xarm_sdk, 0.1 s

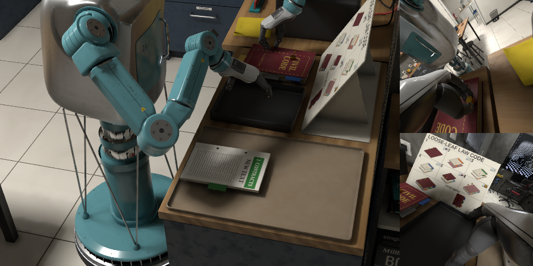R 443 -20 103, 1 33 -94, 100 -3 0, 96, tips 15 -12 123, 21 106 124, 4 106 125. L 436 331 46, 0 0 -100, 84 54 0, 10, tips 12 -35 123, 24 -60 125, 6 -60 124. Base. Camera 806 -1446 1143, -27 73 -63, 95 30 -5
right.set_servo_cartesian([443.1, -20.3, 103.4, 179.9, -19.3, 88.0])
right.set_gripper_position(850)
right.move_thumb(15.0, -12.0, 123.1)
right.move_index(21.2, 105.6, 124.2)
right.move_middle(4.0, 106.3, 125.3)
left.set_servo_cartesian([436.1, 331.3, 46.0, 179.9, -0.2, 122.7])
left.set_gripper_position(88)
left.move_thumb(12.0, -34.9, 122.8)
left.move_index(24.0, -59.6, 124.7)
left.move_middle(6.2, -60.1, 123.9)
base.move(0.0, 0.0, 0.0)

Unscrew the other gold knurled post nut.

right.set_servo_cartesian([443.0, -20.2, 103.6, 180.0, -19.3, 88.0])
left.set_servo_cartesian([435.2, 331.9, 46.0, 179.9, -0.2, 149.7])
left.set_gripper_position(0)
left.move_thumb(17.7, -44.9, 119.9)
left.move_index(23.0, -53.6, 122.7)
left.move_middle(6.0, -57.2, 122.3)
base.move(-0.1, 0.0, 0.0)
